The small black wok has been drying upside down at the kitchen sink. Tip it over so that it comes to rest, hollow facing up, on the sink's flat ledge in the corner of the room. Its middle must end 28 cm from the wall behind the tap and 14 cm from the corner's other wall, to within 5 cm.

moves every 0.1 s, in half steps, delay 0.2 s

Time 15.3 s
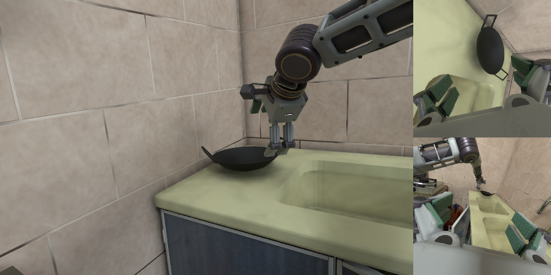C512 R680511246431507572572505569112e722572128 L533534403487570570488428569112e599471284

done
